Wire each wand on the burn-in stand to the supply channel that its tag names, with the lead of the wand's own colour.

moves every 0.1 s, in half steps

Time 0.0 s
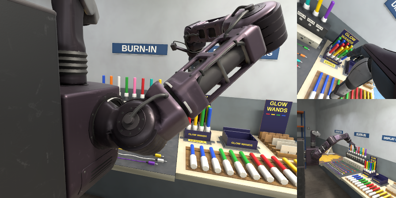C512 R544513430500600500542500591080t513490603i518589604m503590605r489590602l476588586e552478343

R498500500
hold
Ri501500500r500491501l500498501
Rm501500500r500464495l502480506
Ri502500500m502500500r502446473l505455497
Rr502457456l506448473
Rr502480463l503468461
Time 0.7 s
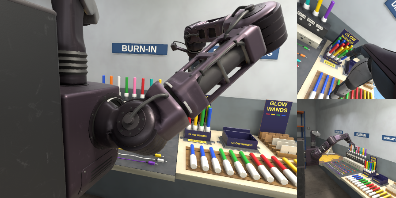C512 R544513430500600500542500591080t513490603i519589604m505590605r490543588l479554589e552478343

Rl502489470
Rl500500486
Rr500500495l501500495
R496494500r500501497l500501497
R496486500r500501497e500488498
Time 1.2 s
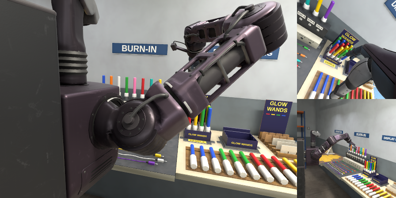C512 R544512430500600500542500591080t513489603i520589604m505590605r491534557l482533551e552478343

R498474500r500500499e502474498
R498464498e502464498
R496456498e500460498
R496446500e498458500
R498448500e498456500
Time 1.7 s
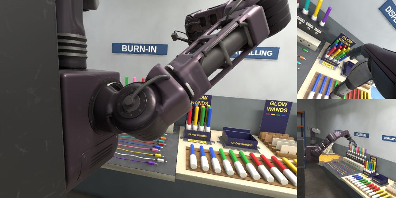C512 R544502430500600500542500591080t513489603i520589604m505590605r492534556l482533550e551468343

R498456500e500458500
R498460500e502460500
R498458500e502460500
R496456500e500458500
R496460500e500460500
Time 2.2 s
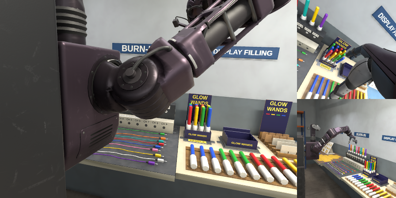C512 R544490430500600500542500591080t513489603i520589604m505590605r492534556l482533550e551457343

R496458500e500460498
R498460500e502460498
R498458500e502458498
R498458500e502458498
R496458498e502458498
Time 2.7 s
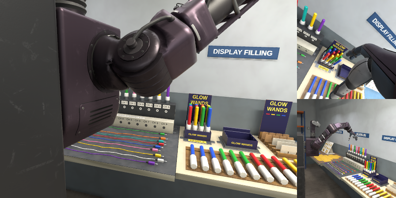C512 R544481430500600500542500591080t513489603i520589604m505590605r492534556l482533550e551446343

R496458498e502458498
R496454500e500456500
R498458500e500458500
R498468500e504462498
R498478500e504472498
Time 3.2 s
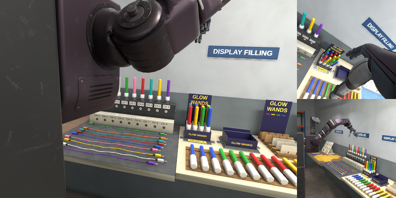C512 R544470430500600500542500591080t513489603i520589604m505590605r492534556l482533550e552435343

hold
hold
hold
hold
hold
R494500500500500502500
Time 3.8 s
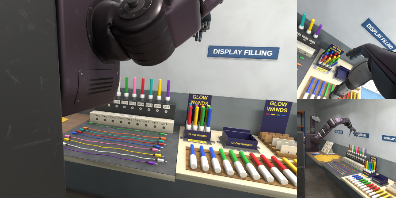C512 R544468430500600500542500591080t513489603i520589604m505590605r492534556l482533550e552433343

R486506504502500508500
R470518513505502520500
R453528522507504534500
R437536528508508550500
R423538531508512566500
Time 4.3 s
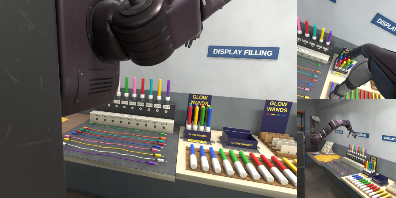C512 R532475435470595506545509589080t513489603i520589604m505590605r492534556l482533550e554437346

R409536531507516582500
R403530529503524596500
R403518529496532610500
R411504527486538625500e535580521
R433492526477544635500e535588515
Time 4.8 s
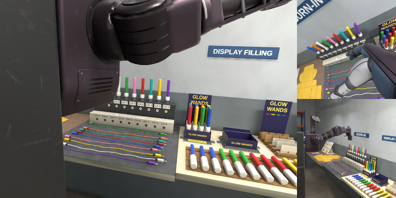C512 R507478443408531523537556574080t513489603i520589604m505590605r492534556l482533550e562452352

R461486527465550645500e532594507
R495486530455554650500e528598501
R531498531445556656500
R563520528437558662500
R589548521435558660500
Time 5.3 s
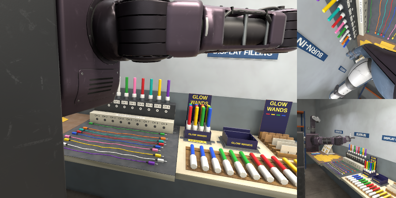C512 R515476453462445574453581536080t513489603i520589604m505590605r492534556l482533550e569476352

R604578508435560658500e513590464
R612610492435562658500
R605634472439564652500
R592652451441566644500
R576656431446570632500
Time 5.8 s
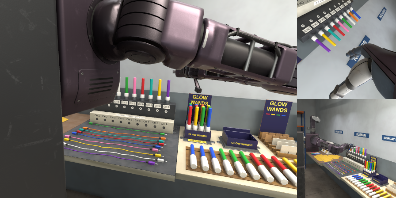C512 R546511447556516582417498556080t513489603i520589604m505590605r492534556l482533550e570498340

R557654416450572618500
R541644405454572606500
R525626399459570589500e494528452
R513610398463568575500e493526456
R503592402466562559500e495516462
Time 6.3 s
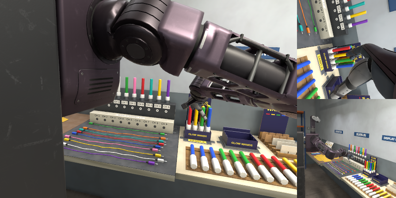C512 R554548419545586525483481597080t513489603i520589604m505590605r492534556l482533550e569507327

R497570412470554545500e495510470
R494552426475544535500e495508474
R492538444481534525500e497506480
R495524462487524516500e498502488
R497512480492512508500
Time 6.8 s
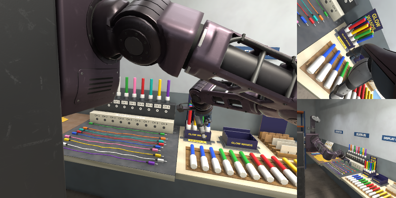C512 R552560402524597496518499598080t513489603i520589604m505590605r492534556l482533550e568509321

hold
R498500500
R498498502500500500500
hold
B501501500
B504506500
B511514499
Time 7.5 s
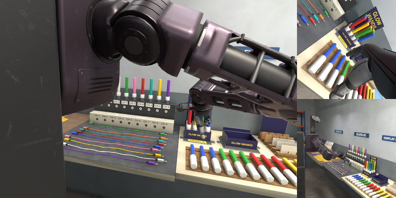C512 R552560403523597496519500598080t513489603i520589604m505590605r492534556l482533550e567509322

R494500504 B518524498
B524533498
B529539498
B533545497
B537550497
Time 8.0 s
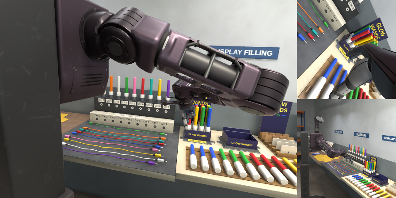C512 R541560422523597495520500598080t513489603i520589604m505590605r492534556l482533550e557509341

B539553497
B539553497
B539552496
B537550497
B534547497
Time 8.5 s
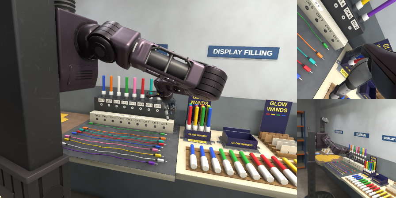C512 R525560455523597495521500598080t513489603i520589604m505590605r492534556l482533550e540509370

B531542497
B525534498
B520527499
B514518499
B507510499
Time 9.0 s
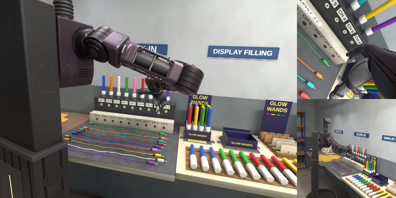C512 R516560471523597495522500598080t513489603i520589604m505590605r492534556l482533550e530509389

hold
hold
hold
hold
hold
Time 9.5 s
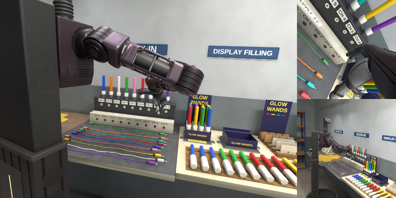C512 R516560471523597495522500598080t513489603i520589604m505590605r492534556l482533550e529509389

hold
hold
hold
E497502
E479516
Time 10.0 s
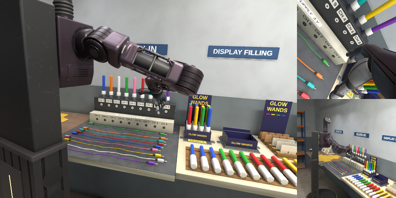C512 R516560471523597495522500598080t513489603i520589604m505590605r492534556l482533550e529509389

E450538
E422559
E409568
E418561
E446541
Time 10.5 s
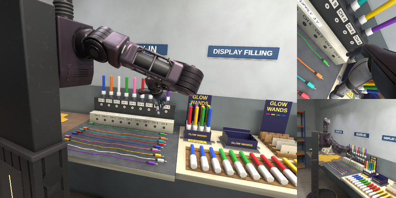C512 R516560471523597495522500598080t513489603i520589604m505590605r492534556l482533550e529509389

hold
hold
hold
hold
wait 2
R497512490t500505501i500493501m500494500
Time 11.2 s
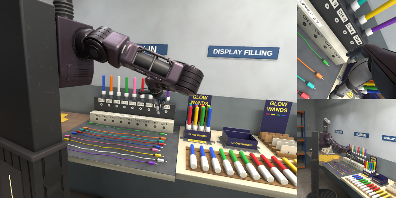C512 R516560471523597495522500598080t513489603i520589604m505590605r492534556l482533550e529509389

R499528478502500499500t500512501i500485501m500488500
R500546463503500498500t500512501m500488500
R500562452506500499500t500512500i500489500m500488500
R501572442506502499500t500512500i500489500m500488500
R503574441505502497500t500512500i500488500m500488500
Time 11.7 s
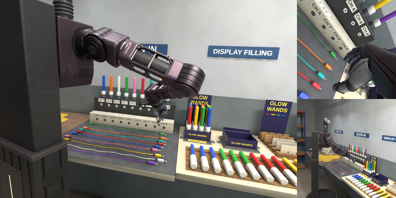C512 R517573461524597498522496597053t513506605i520570606m505572605r492534556l482533550e528509381

R501574442503500498500t500512500i500488500m500488500
R500570444503500498500t500511500i500489500m500488500
R499554459504500500500t500510500i500494500m500495500
R498536473t500503500i500496500m500495500
R499518487502500499500t500504500m500497500
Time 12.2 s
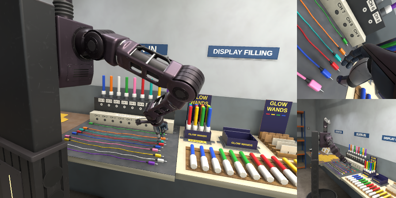C512 R517588449525597502522493597024t513521605i520556606m505559605r492534556l482533550e525510374

Rt500504499i500496499m500496499
R498500501t501516495i499492497m500492497r500500498l501500498
Rt500501500i500501500m500499500r501500500l501500500
Rr500500501
Rr500500501l500500501
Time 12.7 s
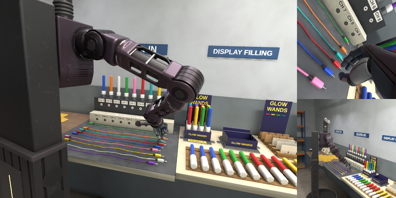C512 R517590448525597502522492597014t513527604i520554605m505554605r492534555l483533550e525511374

hold
Rm500501500
hold
R498498504
hold
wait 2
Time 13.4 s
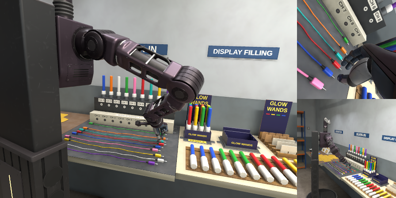C512 R517590448525597502522492597019t513524605i520555605m505555605r492534556l482533550e525511374

R494514501
R489528501500502500500
R487536501
R488536502
R490530503
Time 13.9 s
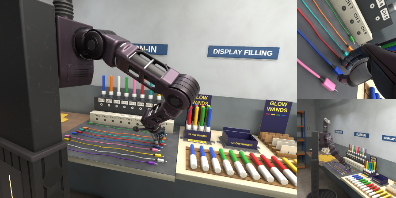C512 R515598448525597502523492597019t513524604i520555605m505555605r492534556l482533550e523517375

R492524502
R496514500
hold
hold
Rt500504500i500495500m500495500
hold
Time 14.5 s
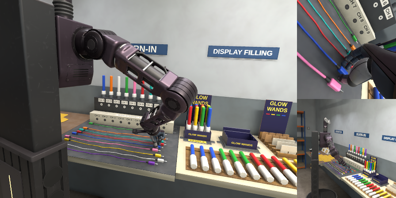C512 R514600448525597502523492597018t512524604i520555605m505555605r492534556l482533550e521519375

Rt500505500i500495500m500495500
Rt501505500i500494500m500495500
Rt501505500i500495500m500495500
Rt501501500i500497500m500499500
R498502501t501508497i499497498m500497498r500500499
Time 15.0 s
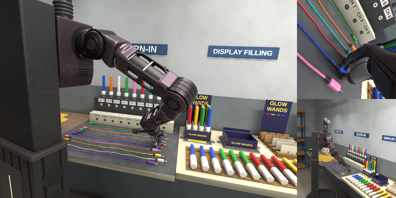C512 R514600448525597502523492597009t512527605i520549606m505549606r492534556l482533550e521519375

Rt502515494i498494497m500494496r500500497l500500498
Rt503520492i498492496m499492495
Rt502518493m499492496
Rt502512496i499494498m499495498r500500498l501500498
Rr500500498
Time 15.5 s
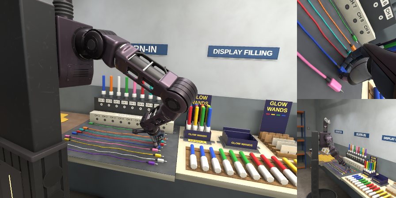C512 R514600448525597502523492597007t512529604i520549605m505549605r492534553l482533548e521519375

Rr500500498l501500498
R498498501t501512496r500500498l500500498
R498482501497494499500
R499464503497484499500i499493498r500500498l500500498
R492446507499474498500
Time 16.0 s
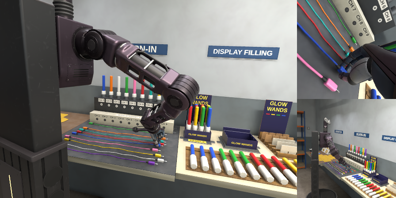C512 R514596448525597502518493598007t512529604i520549605m505549605r492533550l482533545e523516375

R482440513500468500500
R463452524497466499500r500501499l500501499
R446470538497464499500
R429484550497462499500e503520537
R422494554500462500500e499532547
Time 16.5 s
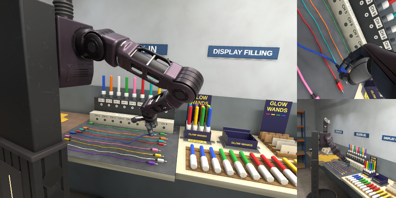C512 R505586455525597508490494599007t512529604i520549606m505549605r492534548l482534543e526512378

R419498556500464500500m500494497r499501499l500501499
R419498556497464499500
R421496555497462499500
R421496555497462499500
R419496556497462499500
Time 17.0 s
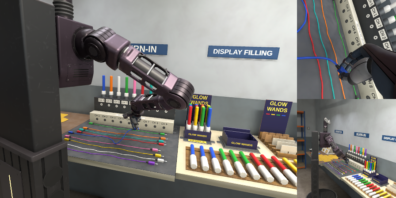C512 R482585471521597515454496589007t512529604i520549605m505549605r491535547l482535543e524522395

R419498556497464499500r500501499
R421498555500464500500t502513496e485512587
R421496555500464500500t502512497e483504591
R421496555497462499500t502514495i499493497m500493497e477502592
R421496555497462499500t502516495i499492497e470500593
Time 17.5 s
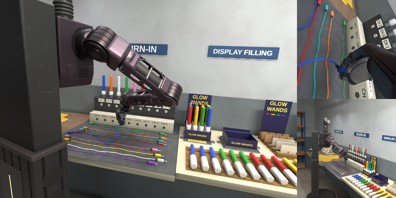C512 R461585486516597520426498568007t511529604i520548605m505549605r491536547l482535542e519526418

R421496555498464501500t502518493m500492496e466492593
R421496555498464501500
R430504551499464498500i498492497
R443512549499462498500t503517494
R460524543497464499500
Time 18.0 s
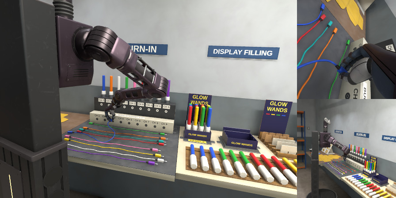C512 R442586500509597523408500539007t511529604i520548605m506549605r491536547l482535542e508522443

R481532539497468499500
R495532531500474500500
R501526522500482500500
R501514509500490500500
Rt503512496i499494498m499494498
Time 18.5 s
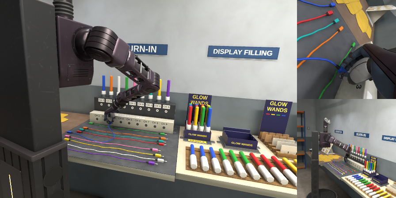C512 R440593507505597523402501519007t511529604i520548605m506549605r491536547l482535542e501519452

hold
hold
Rm499493497
hold
hold
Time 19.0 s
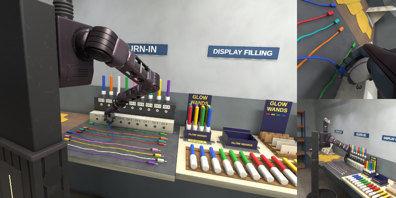C512 R440593507505597523402500519007t512529604i520548605m506549605r491536547l482535542e501519452

R498500497
hold
R497500499
hold
Rt502514496
R498498504498504501500t502515495i499493497m499492496
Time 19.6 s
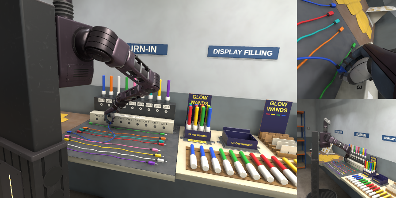C512 R440593507505597523402500519007t512529604i520548605m506549605r491536547l482535542e501519452

R498498508497506502500
R499498510
R501498509498502501500
R500500512
R501500513
